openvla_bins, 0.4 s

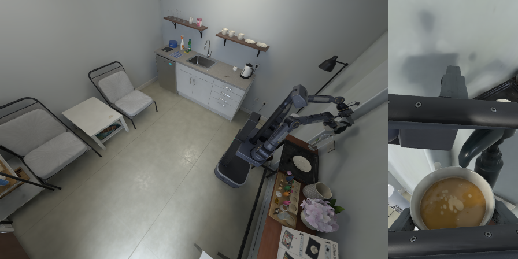R 1305 -41 1235, 76 31 57, 12 80 -59, 97. L 1372 -57 1127, 38 91 -14, -89 31 -34, 0. Base. Camera 2167, 9 -60 -79

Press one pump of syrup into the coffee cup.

128 128 128 128 128 128 195 128 128 128 128 128 128 0 128 128 128
